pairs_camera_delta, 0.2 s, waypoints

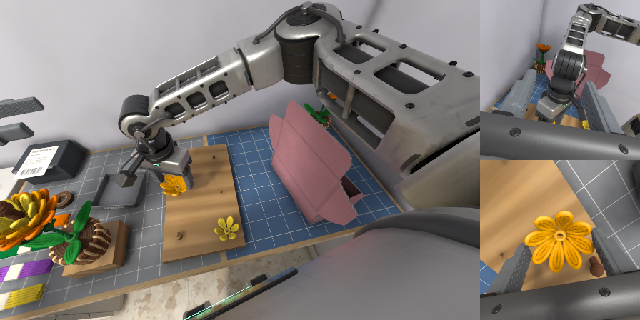R -171 57 476, 0 62 79, -98 -17 13, 73. L -318 -63 266, 92 -30 26, 39 72 -57, 56. Base. Head -22 52. Camera 1299, 0 -62 -78

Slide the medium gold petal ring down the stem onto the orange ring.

R: position x=+21 y=-36 z=-18 rotation rx=+0.0 ry=-0.6 rz=-0.8 grip=-5 | L: position x=+0 y=+0 z=+0 | base forward=+0 left=+0 turn_left=+0.0 | head pan=+0.1 tilt=-0.1
